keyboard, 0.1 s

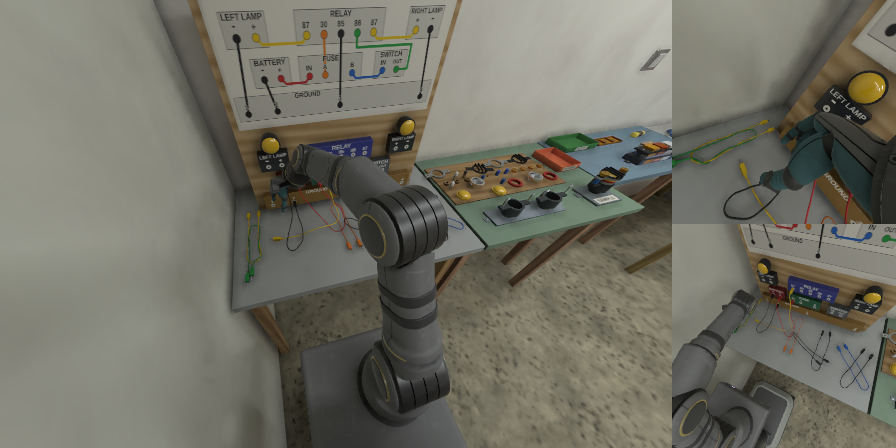R -173 471 508, -20 97 -15, -59 0 81, 31, tips 13 10 105, 13 69 106, 5 37 62. Base. Head -15 48. Camera 669, 0 74 67, 100 0 0

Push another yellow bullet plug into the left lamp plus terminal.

> a6 f5 s6 k1 e3 j2
